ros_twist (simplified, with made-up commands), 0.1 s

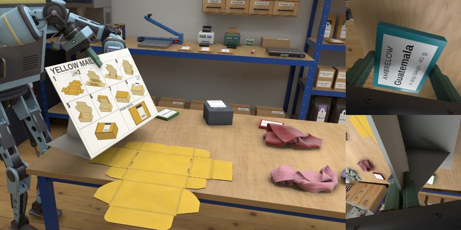R 661 -143 330, 47 35 -81, -87 1 -50, 3. L 481 152 80, 0 -17 -98, 100 3 -1, 84. Base. Camera 1348 -971 571, -39 84 -38, 90 44 3

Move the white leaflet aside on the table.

right_twist: {linear: {x: 0.000, y: 0.000, z: 0.000}, angular: {x: 0.00, y: 0.00, z: 0.00}}
right_gripper: {position: 0.000}
left_twist: {linear: {x: 0.000, y: 0.000, z: 0.000}, angular: {x: 0.00, y: 0.00, z: 0.00}}
left_gripper: {position: 0.081}
cmd_vel: {linear: {x: 0.004, y: 0.079}, angular: {z: -0.09}}
